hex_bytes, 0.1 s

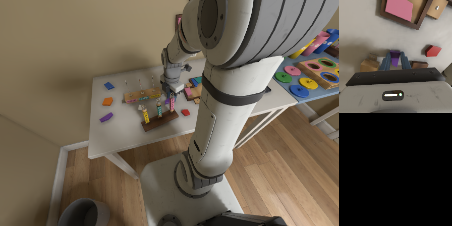R 10 506 445, 0 100 0, 64 0 -77, 27. Camera 527, 0 82 57, 100 0 0

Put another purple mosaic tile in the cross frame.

8008007E1800800800D38
